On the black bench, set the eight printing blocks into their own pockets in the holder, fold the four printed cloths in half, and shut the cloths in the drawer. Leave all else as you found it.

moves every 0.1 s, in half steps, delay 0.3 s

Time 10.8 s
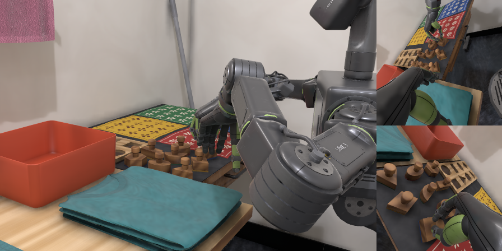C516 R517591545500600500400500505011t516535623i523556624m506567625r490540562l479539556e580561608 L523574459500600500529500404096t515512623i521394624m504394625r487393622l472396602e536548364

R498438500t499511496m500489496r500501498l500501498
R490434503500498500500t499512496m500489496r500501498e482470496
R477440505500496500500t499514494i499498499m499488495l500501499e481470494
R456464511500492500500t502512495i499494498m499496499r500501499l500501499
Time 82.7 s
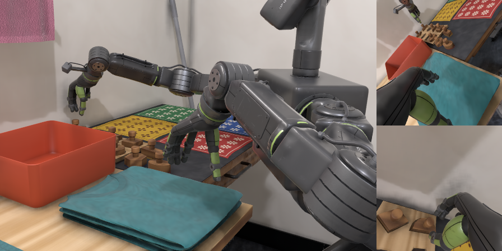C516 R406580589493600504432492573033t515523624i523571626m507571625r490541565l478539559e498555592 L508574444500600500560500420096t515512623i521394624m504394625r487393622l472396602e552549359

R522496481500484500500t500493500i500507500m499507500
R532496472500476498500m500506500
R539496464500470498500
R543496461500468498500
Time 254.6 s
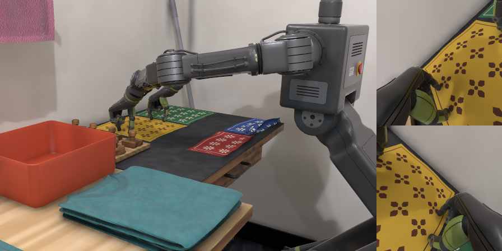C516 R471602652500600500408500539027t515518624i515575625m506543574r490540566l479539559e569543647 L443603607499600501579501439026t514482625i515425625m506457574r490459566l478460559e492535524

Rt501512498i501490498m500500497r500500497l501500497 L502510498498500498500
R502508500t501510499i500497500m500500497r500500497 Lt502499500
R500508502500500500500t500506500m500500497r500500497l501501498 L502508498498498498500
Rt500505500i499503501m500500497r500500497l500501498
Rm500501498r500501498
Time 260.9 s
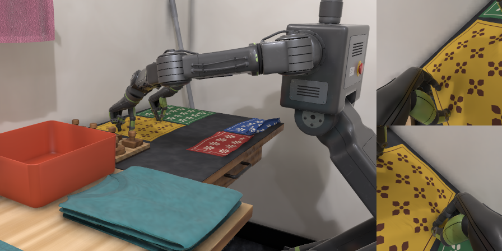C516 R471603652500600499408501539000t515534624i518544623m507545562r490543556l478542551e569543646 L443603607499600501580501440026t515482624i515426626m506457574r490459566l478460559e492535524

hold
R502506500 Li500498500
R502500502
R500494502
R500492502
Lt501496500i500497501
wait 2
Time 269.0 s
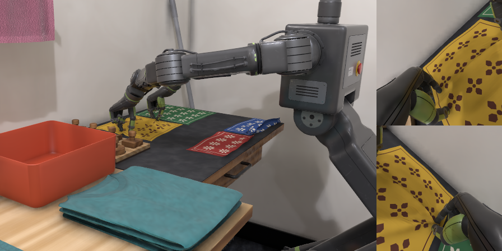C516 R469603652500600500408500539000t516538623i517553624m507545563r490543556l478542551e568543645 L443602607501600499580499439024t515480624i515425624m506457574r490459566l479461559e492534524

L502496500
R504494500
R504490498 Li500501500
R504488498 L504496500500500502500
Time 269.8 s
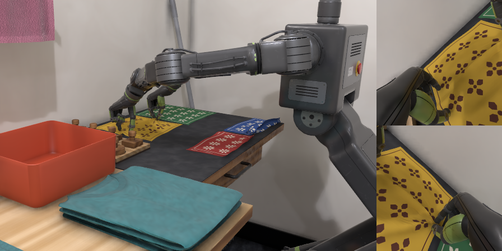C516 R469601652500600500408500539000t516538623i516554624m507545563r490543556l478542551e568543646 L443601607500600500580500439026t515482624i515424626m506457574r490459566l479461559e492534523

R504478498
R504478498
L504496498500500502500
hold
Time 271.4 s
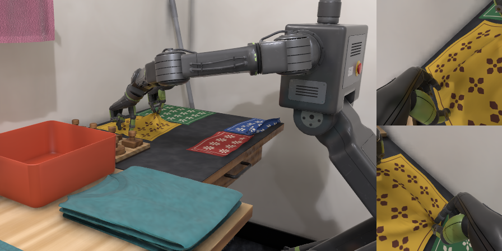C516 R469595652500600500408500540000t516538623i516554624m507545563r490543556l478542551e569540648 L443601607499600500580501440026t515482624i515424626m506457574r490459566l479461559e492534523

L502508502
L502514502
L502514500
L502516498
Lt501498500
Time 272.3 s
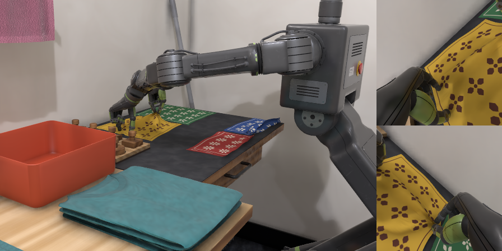C516 R470595652499600500408499540000t516538623i516554624m507545563r490543556l478542551e569540648 L443603607499600501580501440027t515483624i515425625m506457574r490459566l479461559e492535524

hold
Lt501496500i500499500
Lt501495500
hold
L502510498i501500500
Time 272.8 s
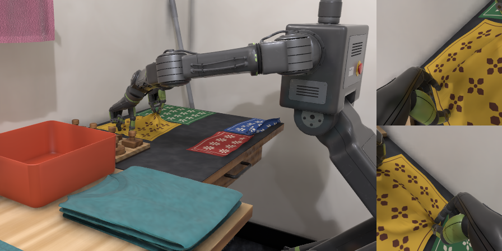C516 R470595652499600500408500540000t516538623i516554624m507545563r490543556l478542551e569540648 L443603607499600500580501439027t514483624i515425625m506457574r490459566l479461559e492535524

Lt501494500i500505500
L502510498500500500500t501499500
hold
Li500506500
L504508497t500499500
Lt501499500i501506500
L504510497i501508500
hold
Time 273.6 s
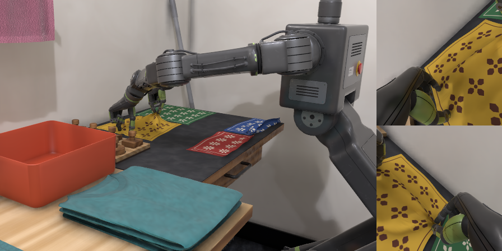C516 R470595652500600500408500540000t516538623i516554624m507545563r490543556l478542551e569540648 L443603608499600501580501439027t514484625i515427626m506457574r490459566l479461559e492535524

L506510497498500498500t501494499i501507498r500500499
Lt501488499i501512497m500500498r500500497l500500498
Lt501487498i502515496m500500497
L507510495m500500497r500500497l501500497
Lm500500497r500500497
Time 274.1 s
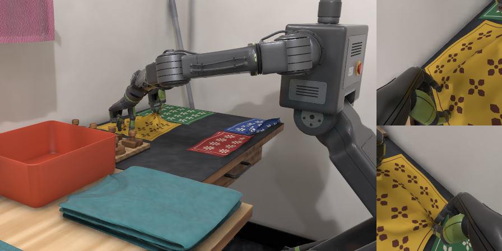C516 R470595652500600500408500540000t516538623i516554624m507545563r490543556l478542551e569540648 L443603608499600501580502439026t515483624i515429626m506457574r490459566l479461559e492535524

Lt501492499i500502500m500500497r500500497l501499498
Lm500500497r500500497l500500498
Lt501492499i500501500m500500497r500500497l500500498
Lt501491499i500502500m500500497l500500498
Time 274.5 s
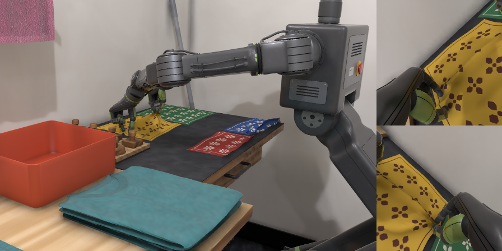C516 R470595652499600500408499540000t516538623i516554624m507545563r490543556l478542551e569540648 L443603607500600500579500439012t515477623i517443623m506457570r490460562l479461556e492535524

Lt501490499i500503500m500500497r500499497l500499498
L500508498498500500500m500500497l500499498
Lt501489498i500503499m500499498
Lt501488498i500503499r499499499l500499499
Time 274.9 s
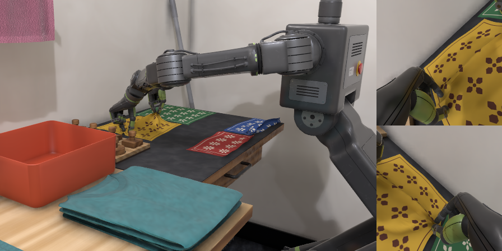C516 R470595652499600500408500540000t516538623i516554624m507545563r490543556l478542551e569540648 L443603607500600500580500439011t515476624i517444623m506457566r490460559l479460554e492535524

Lm500499499
Lr499499499
L498506500i500501500r500498499
Lt501488498i500502500
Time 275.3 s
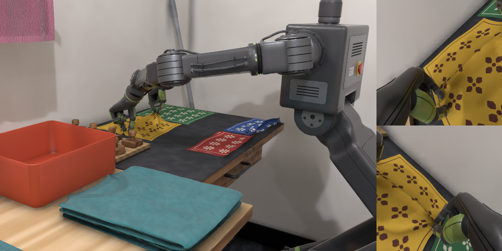C516 R470595652499600500408500540000t516538623i516554624m507545563r490543556l478542551e569540648 L444603607501600499579499439007t515475624i517449622m507456563r490458557l478459551e492535525

L502498500500500500500
Lt501488498i500502500
Li500502500
Lt500495499i500503500
L502498498t500494498i500504499
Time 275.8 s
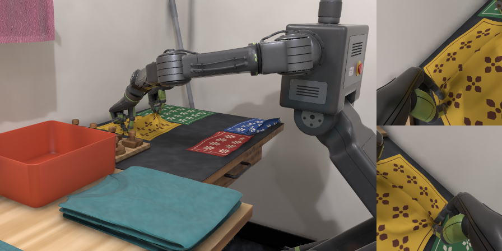C516 R470595652500600500408500540000t516538623i516554624m507545563r490543556l478542551e569540648 L443603607501600499579498439000t515467623i517450622m507455563r490457556l478458551e492535525

Lt501493498i501504499
Li501505498
hold
hold
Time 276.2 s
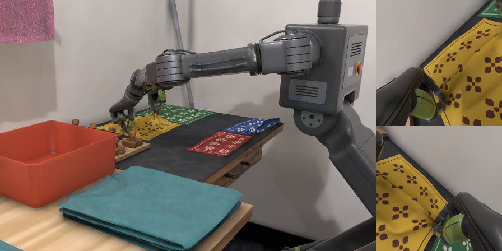C516 R470595652500600500408500540000t516538623i516554624m507545563r490543556l478542551e569540648 L443603607501600499579498439000t515465623i517451623m507455563r490457556l478458551e492535525

Lt501491498i501507498
Lt501487496i502510496
Lt501486496i502511496
Lt501485495i502512495
hold
L502498498t501485495i500513494
L502496498
L502494498
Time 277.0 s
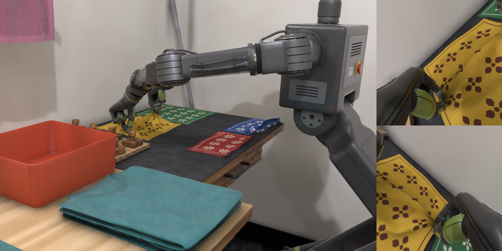C516 R470595652500600500408500540000t516538623i516554624m507545563r490543556l478542551e569540648 L443603607501600499579498439000t516464624i519451624m507455563r490457556l478458551e492535525

L502492498
L504490500502500502500i497510495
L504486500
L502482498
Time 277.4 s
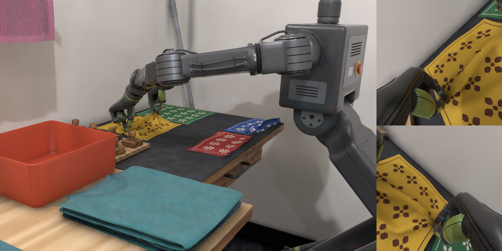C516 R469595652500600500408500540000t516538623i516554624m507545563r490543556l478542551e569540648 L443602607501600499579498439000t514459622i523454623m507455563r490457556l478458551e492534524

L500480498500500502500t504493498i496507497
L502480498
L502482500t504504504i496496502m500501512r500503510l501503508
L502488500t507502503i500497501
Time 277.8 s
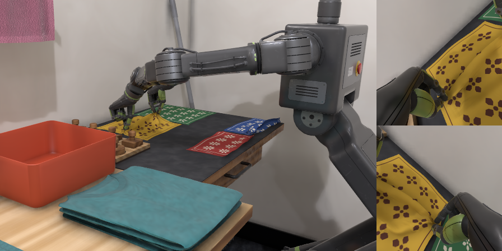C516 R469595652500600500408500540000t516538623i516554624m507545563r490543556l478542551e569540648 L443600607500600500580500439000t512456621i523456622m507455563r490457556l478458551e492533523

Lt507500503i499495502r500502508
Lt507498500i500501500m500500502
Lt507497499i500503499l500499500
L500498502t506504500i499497500
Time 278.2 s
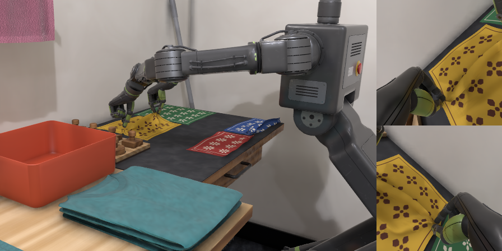C516 R469595652500600500408500540000t516538623i516554624m507545563r490543556l478542551e569540648 L443597607500600500580500439000t509458623i517453624m507457572r490460563l479461557e491532523

L498498504t506514501i499483502
L497500506t505518501i498478501l500500501
L499500506
L498500504t501508500
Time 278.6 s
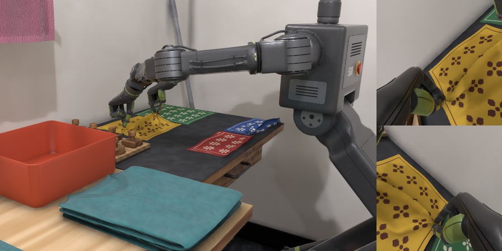C516 R469595652500600500408500540000t516538623i516554624m507545563r490543556l478542551e569540648 L443597607500600500580500439000t509458623i517452624m507457574r490460566l479461559e491532523

L498500504t501503500
L502504502
L502506500500500500500
L502510498
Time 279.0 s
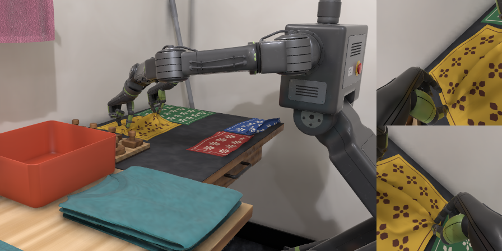C516 R469595652500600500408500540000t516538623i516554624m507545563r490543556l478542551e569540648 L442598608500600499580500439016t514475624i515431625m507457574r490460566l478461560e492532525

L504510500
L504510500
L502506500
hold
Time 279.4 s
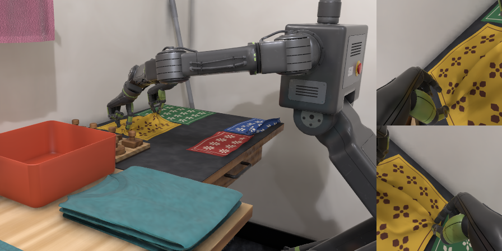C516 R469595652500600500408500540000t516538623i516554624m507545563r490543556l478542551e569540648 L441599608500600500580500439018t515476624i515430625m507457574r490460566l478461560e492533525

L504498500t500499500
hold
hold
L502498498
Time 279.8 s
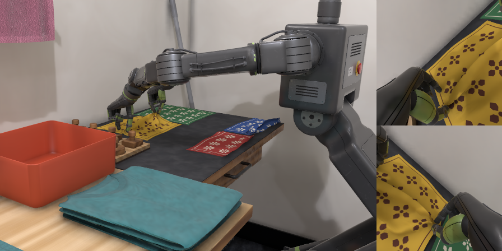C516 R469595652500600500408500540000t516538623i516554624m507545563r490543556l478542551e569540648 L441601608500600500579500439018t515476624i515430625m507457574r490460566l478461560e492534526

L502504500
L504510500
L504512500
L504514498i499500500
hold
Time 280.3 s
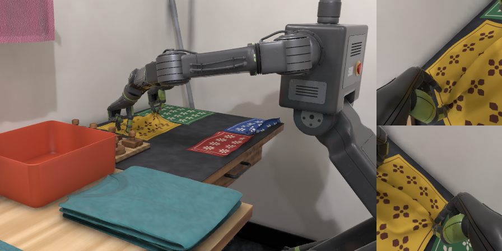C516 R469595652500600500408500540000t516538623i516554624m507545563r490543556l478542551e569540648 L441603609500600500579500439017t515476624i515430625m507457574r490460566l478461560e492535526

L504512498498500498500
Lt501500501
L504510497i500499501
L504510497i501499501
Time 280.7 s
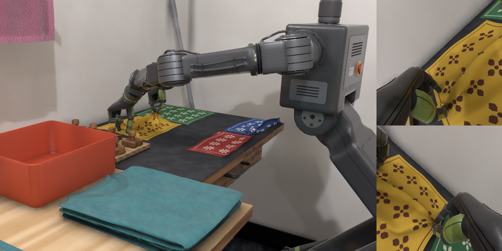C516 R470595652499600500408499540000t516538623i516554624m507545563r490543556l478542551e569540648 L441603609499600500579501439017t514476624i515431625m507457574r490460566l478461560e492535526

Lt502499500
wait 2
Lt501496500i500502500
Lt500494500i500505500
L504510498498500498500
Lt500497499i500507499
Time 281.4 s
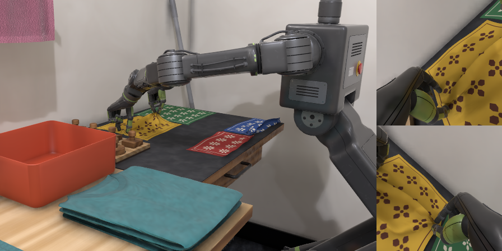C516 R470595652500600500408500539000t516538623i516554624m507545563r490543556l478542551e569540648 L441603609500600500580500439017t515476625i515432626m507457574r490460566l478461560e492535527

Li501508499
L506510497496500498500t500497499i500504499
Lt501493499i501508498m500500499r500500499l500500499
Lt501489498i502512497m500500497r500500497l501500497
Lt501490498
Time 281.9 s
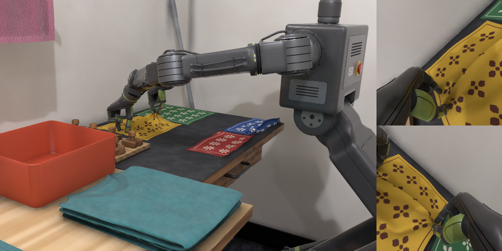C516 R470595652500600500408500540000t516538623i516554624m507545563r490543556l478542551e569540648 L441603609500600500579500439012t515473624i515434626m507457574r490460566l478461560e492535527

Li502511497m500500497r500500497l501499497
Lt500495499i501509498m500500497r500500497l501500498
L507510495498500498500m500500497r500500497l500500498
Li501509498m500500497r500500497l500500498
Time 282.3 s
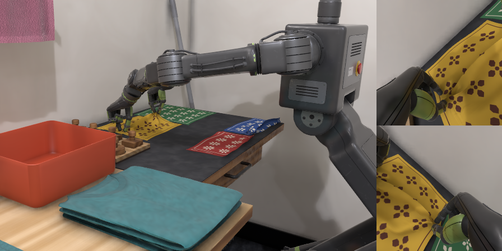C516 R470595652500600500408500540000t516538623i516554624m507545563r490543556l478542551e569540648 L441603609500600500580499439001t516464623i515439625m507457571r490460564l479461557e493535527

Lt500495499i501510497m500500497r500500497l500500498
Li502511497m500500497l500499498
Lt500495499m500500497r500499498l500499498
Lt500495498m500499498l500499498
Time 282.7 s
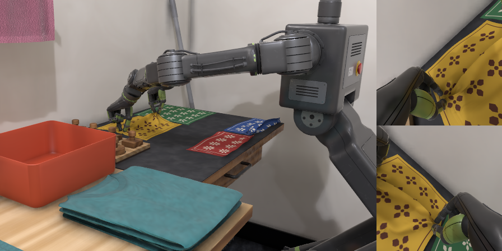C516 R470595652500600500408500540000t516538623i516554624m507545563r490543556l478542551e569540648 L441603609501600500580499439000t516462623i516440625m507457568r490460560l479460555e493535527

Lt501495498i501505498m500499498r500499499
Lr499499499l500499499
Lm500499499
R502492500 Lr500499499
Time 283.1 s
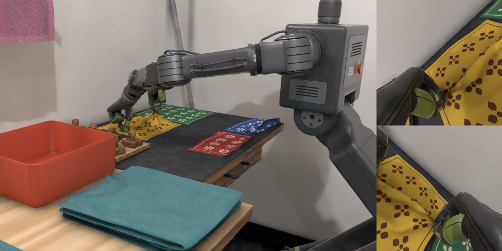C516 R470595652499600500408500540000t516538623i516554624m507545563r490543556l478542551e569540648 L441603609501600500580499439000t515460622i517447623m507456564r490459557l478459552e493535527

R502486498 Lr500498499
R500476498
R498470498
R497466496
R497466494
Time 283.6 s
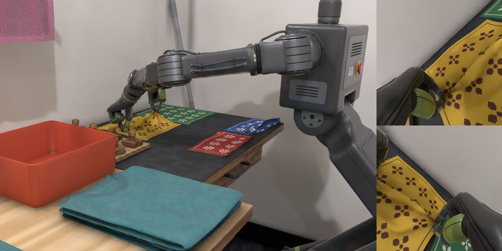C516 R470593652500600500408500539000t516538623i516554624m507545563r490543556l478542551e569540648 L441603609501600499580499439000t515460622i517447623m507455563r490457556l478458551e493535527

R497466496
R495464495
R497470496
R498480496
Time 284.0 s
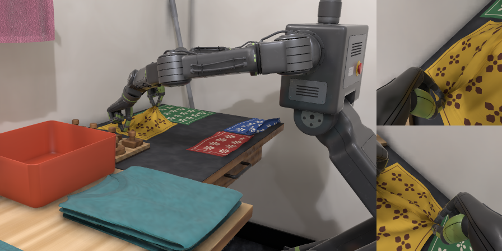C516 R468586651499600500408500540000t516538623i516554624m507545563r490543556l478542551e568537648 L441603609501600499580499439000t515460622i517447623m507455563r490457556l478458551e493535527

R500488498
hold
hold
Ri503486494
